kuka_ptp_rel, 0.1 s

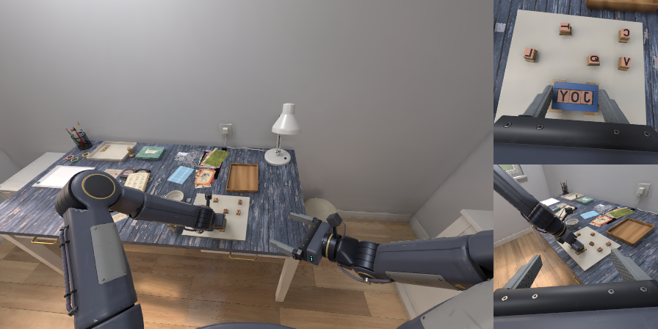R joints 19 12 -1 143 95 49 20, 378 -111 269, 56 76 -33, 79 -61 -6, 110. L joints 17 56 25 108 59 -36 97, 552 143 55, 53 -4 -85, -8 -100 0, 70. Torso joints 522. Camera 57 0 795, 76 1 -65, 1 -100 0

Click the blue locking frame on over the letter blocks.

L: PTP_REL {A1 -0.01, A2 -0.07, A3 0.01, A4 0.06, A5 0.03, A6 0.00, A7 0.01}
L: GRIP(84.7)
